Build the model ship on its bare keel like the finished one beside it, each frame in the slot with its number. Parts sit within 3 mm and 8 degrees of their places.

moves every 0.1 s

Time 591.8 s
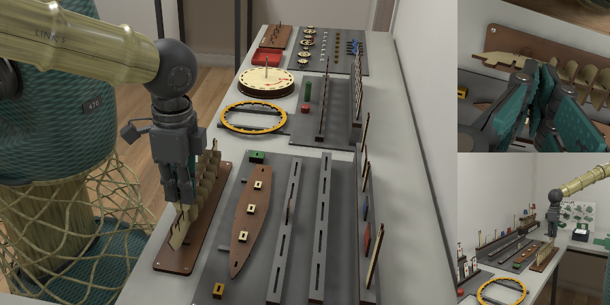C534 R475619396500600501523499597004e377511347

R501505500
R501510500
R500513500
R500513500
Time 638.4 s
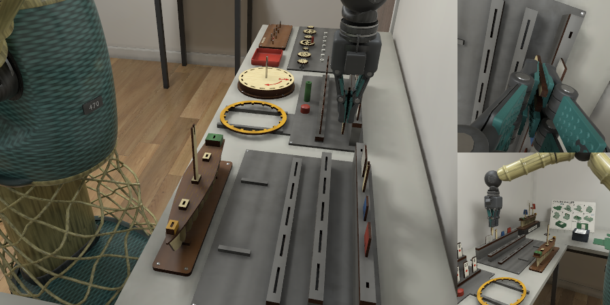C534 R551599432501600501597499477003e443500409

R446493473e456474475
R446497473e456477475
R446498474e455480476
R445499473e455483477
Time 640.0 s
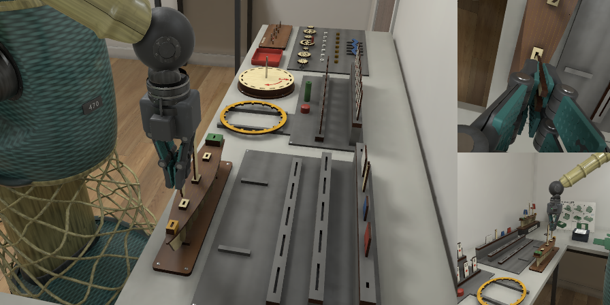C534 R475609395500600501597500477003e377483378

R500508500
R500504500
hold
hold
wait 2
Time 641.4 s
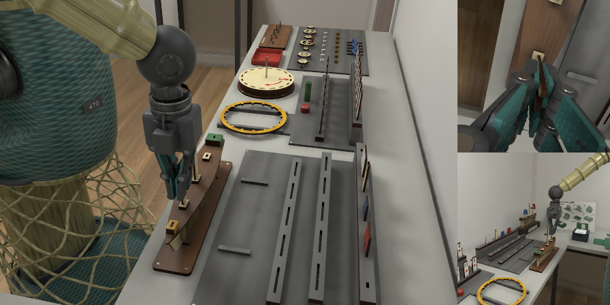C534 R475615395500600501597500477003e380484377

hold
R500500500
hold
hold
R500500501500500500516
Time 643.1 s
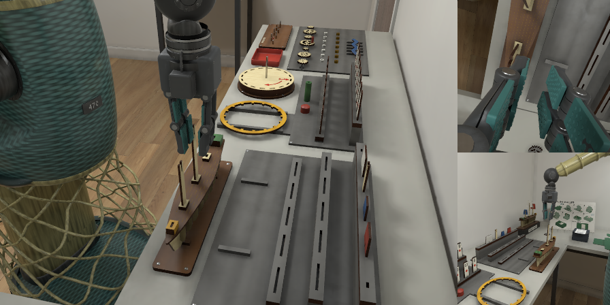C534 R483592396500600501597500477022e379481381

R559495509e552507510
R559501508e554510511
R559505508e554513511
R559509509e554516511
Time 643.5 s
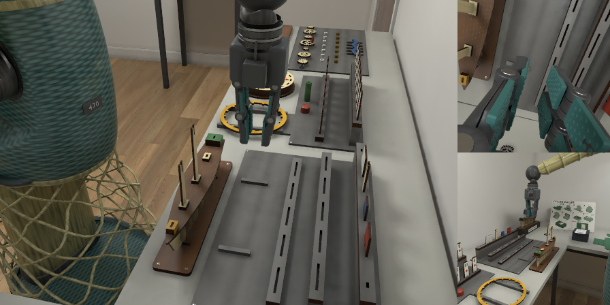C534 R512590400499600501597501477022e402485386

R558512508e553519511
R558515508e553522512
R557518508e552525513
R556521508e550528513
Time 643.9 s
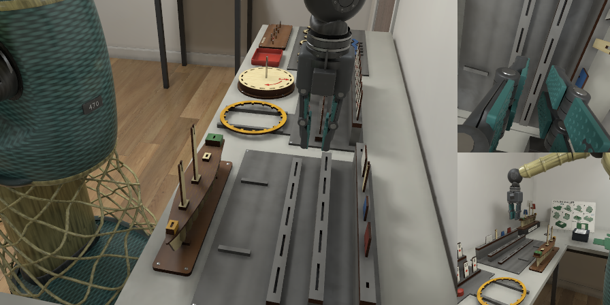C534 R537596403499600501597501477022e425495391

R554524508e549531513
R548528507e544532511
R539531506e537530509
R526531504e526524506
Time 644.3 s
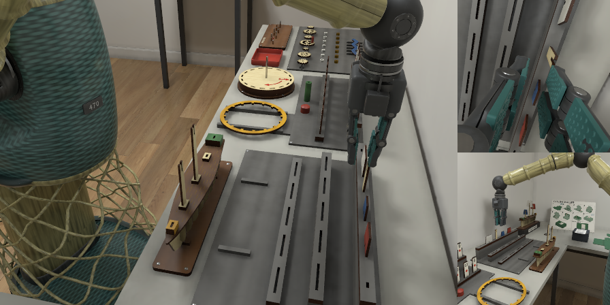C534 R557607406499600501597501477022e445508396

R512530502e515516501
R503525500
R500517500
R500509500
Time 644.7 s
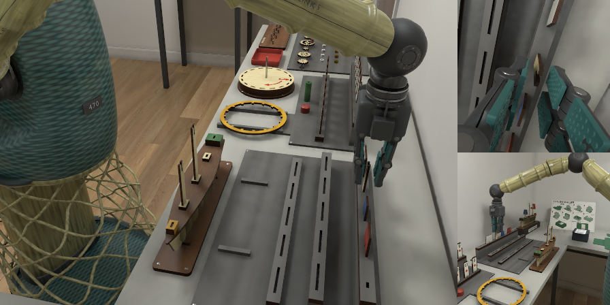C534 R560617407499600501597501477022e449514396

hold
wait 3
R500500501500500500478
hold
hold
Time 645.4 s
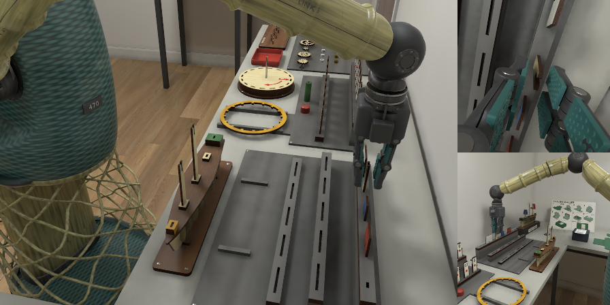C534 R560618407500600501597500477022e450514396

hold
hold
hold
hold
hold
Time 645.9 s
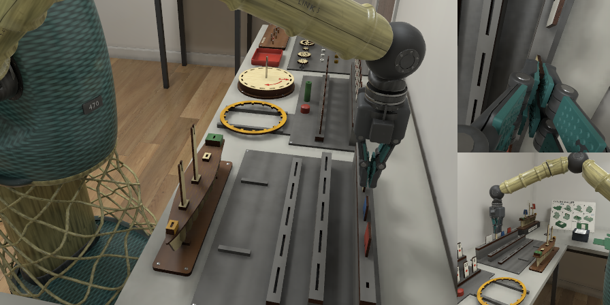C534 R560618407500600501597500477003e450514396

hold
hold
R500494500
R500486500
R499476500
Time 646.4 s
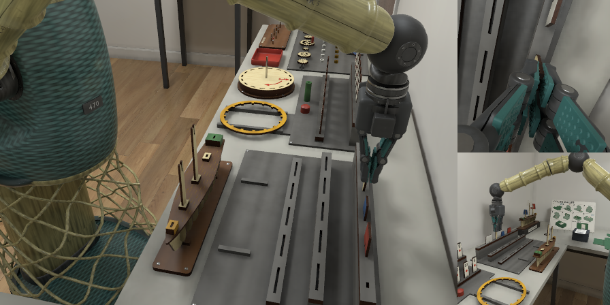C534 R560615407500600501597500477003e449513397

R498470501e491489501
R488469505e484483500
R475473509e476476500
R460478514e466469498
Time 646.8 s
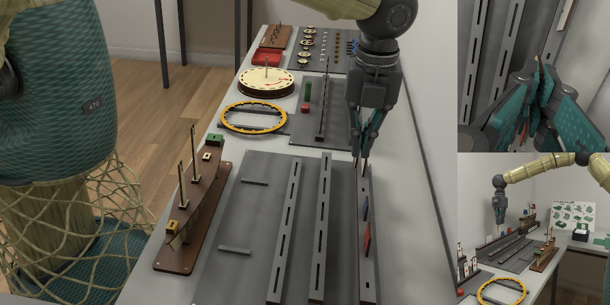C534 R553602409500600500597500477003e442505397

R449484517e459466497
R443491519e457467498
R441496520e458470499
R442499520e459474500
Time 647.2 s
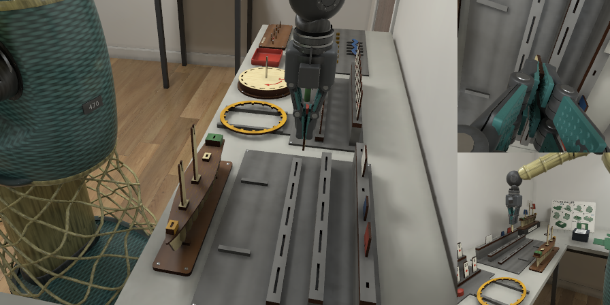C534 R528598418501600500597499478003e423490397

R442501520e460477501
R441504520e461479501
R442506520e463481502
R444509520e466484503
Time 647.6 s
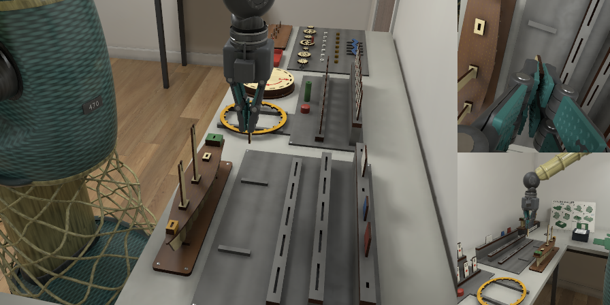C534 R503600427501600500597499478003e405480398

R447511519e470486504
R455513516e477490504
R465515512e485494503
R479516507e496498502
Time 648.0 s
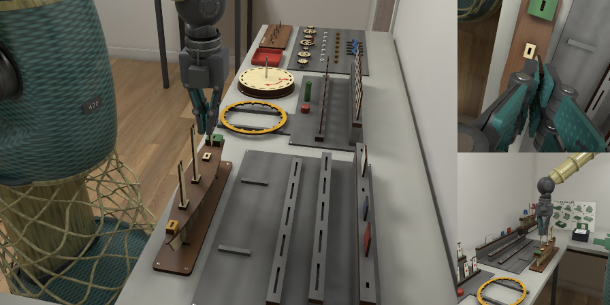C534 R485606433500600501597500478003e395475400

R491515503e504501501
R498512502e507502501
R499509501e506502501
R499505500e503501500
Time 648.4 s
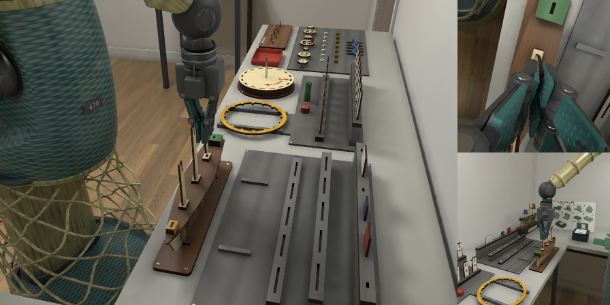C534 R484610433500600501597501477003e397476401

hold
hold
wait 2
R501502501500501499500
R501504501
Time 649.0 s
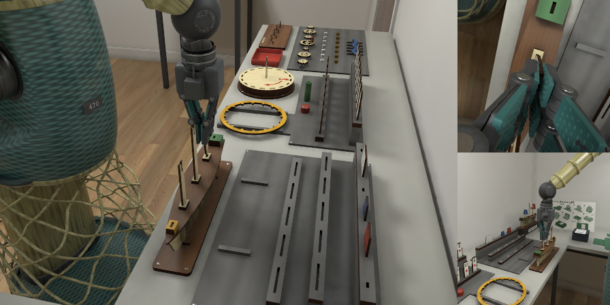C534 R484611433500600501597500477003e397476401

R500505500
R500505500
R500505500
R500505500
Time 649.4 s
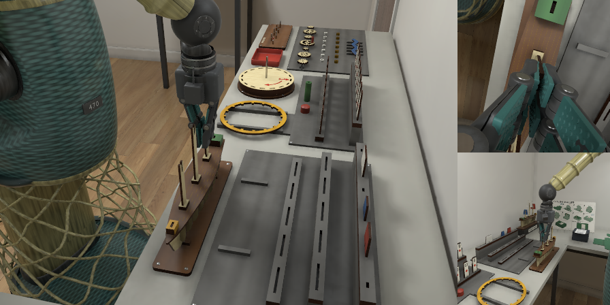C534 R484613433501600501597500477003e398476401

R500504500
R500503500
hold
hold
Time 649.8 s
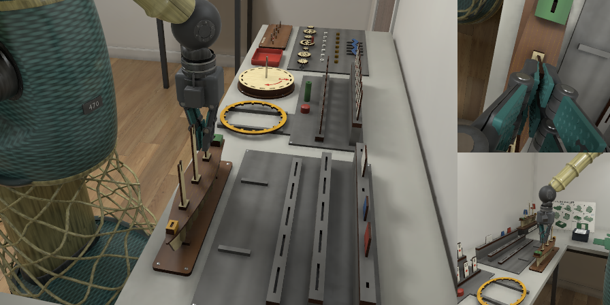C534 R484615433501600501597500477003e399476402

hold
R500500501500500500516
hold
R500500500
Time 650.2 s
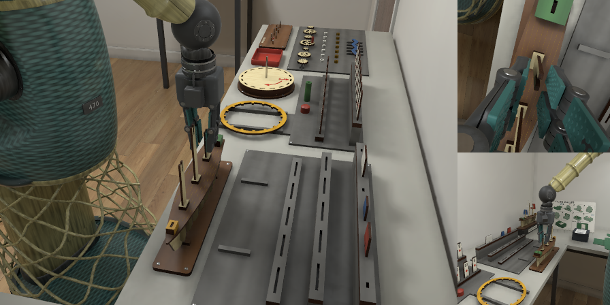C534 R484615433501600501597500477022e400476402

hold
R500498500
R500492500
R501485500e490498496
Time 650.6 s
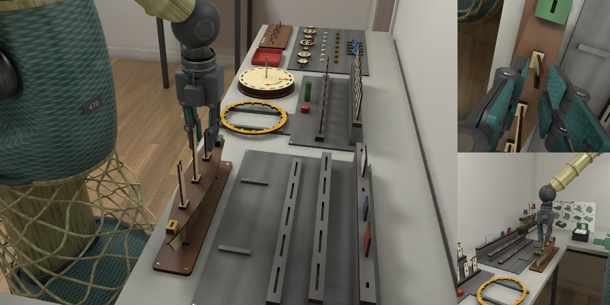C534 R484613433501600501597500477022e398476402

R502478499e487498494
R507474496e487498494
R521476489e498503493
R535482482e512508491
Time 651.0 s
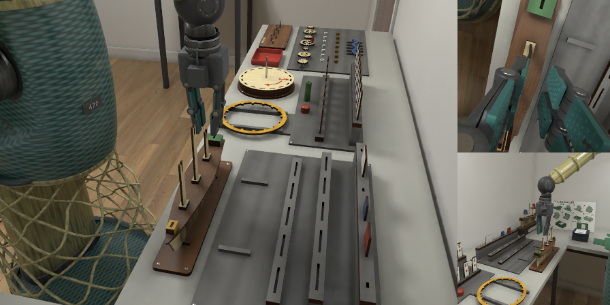C534 R488603431501600501597499477022e394476399

R545490476e524513489
R550495473e531516490
R551500473e535519491
R552503473e537521492
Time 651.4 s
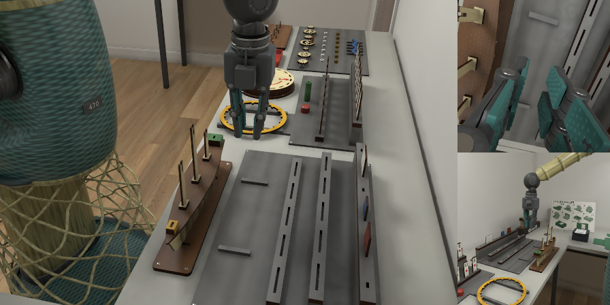C534 R509600420500600501597500477022e407483394

R552507472e537523493
R551509472e538525494
R551511473e538527495
R551513473e539529496
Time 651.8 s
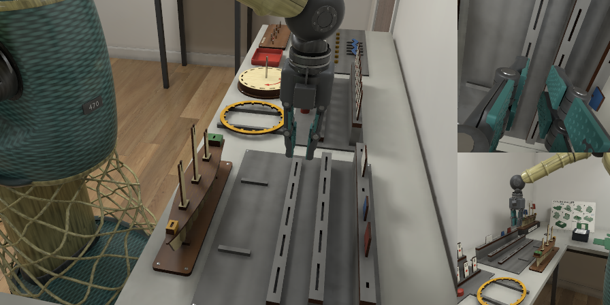C534 R531604407500600501597501477022e424494391

R549517473e539532496
R547521474e539534497
R542525478e535534498
R534527483499499499500e530531499
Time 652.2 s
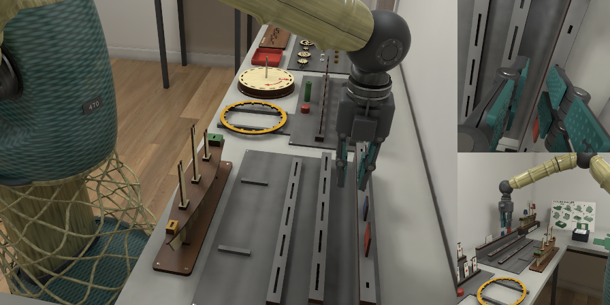C534 R552612396500600501597501476022e440509389

R520528490e521523499
R508526496499500499500e512515498
R502520500
R500512501
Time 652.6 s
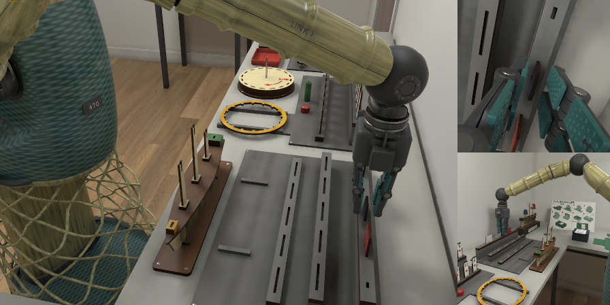C534 R557622393500600501597501477022e447517388

hold
R499501500
hold
hold
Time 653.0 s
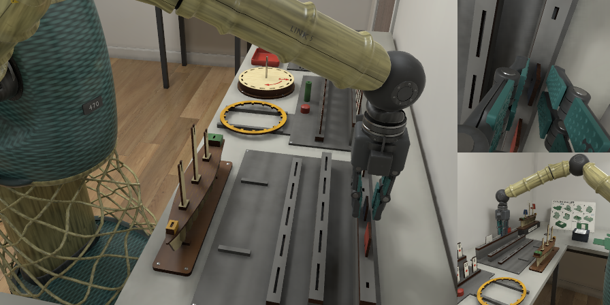C534 R557624393500600500597500477022e447517388

R500500500500500500478
hold
hold
hold
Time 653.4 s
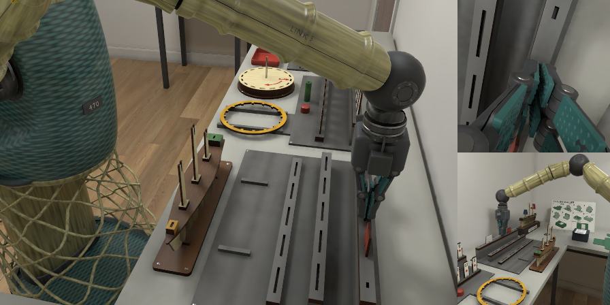C534 R557624393500600500597500477004e447517388

hold
hold
R500494501
R500486501
R500476500
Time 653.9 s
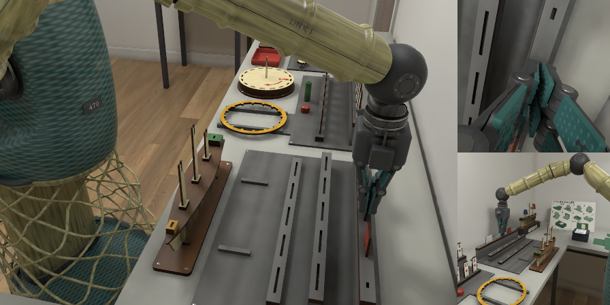C534 R557622393500600500597500477004e446516389

R498470501500499500500
R489467507500493500500e484483498
R478468514500485501500e476480493
R465471521500475500500e468476489
